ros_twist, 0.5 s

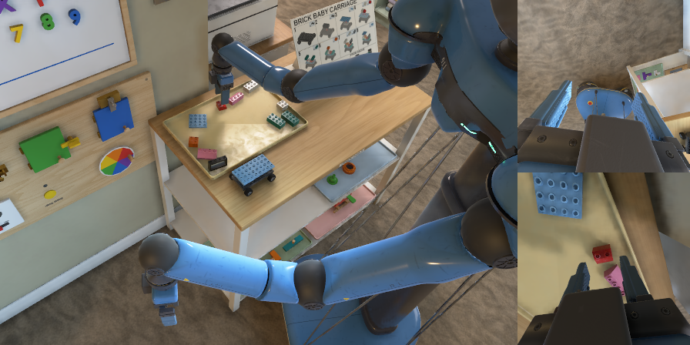R 430 -679 61, 0 0 -100, 25 -97 0, 48. L 635 110 189, 0 0 -100, 0 -100 0, 94. Base. Camera 568 489 1155, -16 -59 -79, -98 15 8

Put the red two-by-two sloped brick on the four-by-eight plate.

right_twist: {linear: {x: 0.001, y: 0.000, z: -0.015}, angular: {x: 0.00, y: 0.00, z: 0.00}}
right_gripper: {position: 0.048}
left_twist: {linear: {x: 0.000, y: 0.000, z: -0.015}, angular: {x: 0.00, y: 0.00, z: 0.00}}
left_gripper: {position: 0.094}
cmd_vel: {linear: {x: 0.000, y: 0.000}, angular: {z: 0.000}}
